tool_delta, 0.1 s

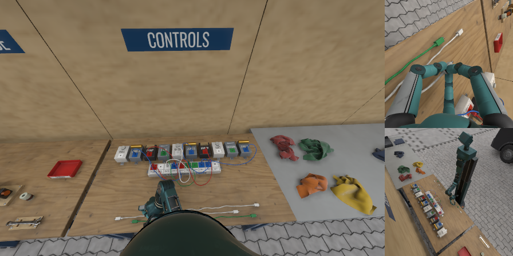R -265 810 169, -73 68 3, -38 -45 81, 5, tips 0 -13 151, 3 2 146, -14 8 152. Base. Camera 876, 0 72 70, 100 0 0

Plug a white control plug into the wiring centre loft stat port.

R498516458486492482495t500511495i495497497m517491490
